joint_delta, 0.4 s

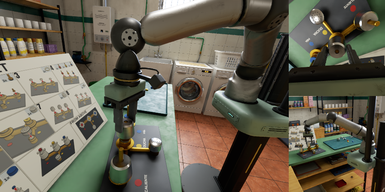R joints -52 58 -45 66 39 70 42, 606 329 985, -1 0 -100, 54 84 0, 47. Torso joints 573. Base. Camera 578 654 1210, -5 -92 -39, -100 2 8

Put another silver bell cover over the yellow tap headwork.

R497522499511519476489490 T501 B500500500
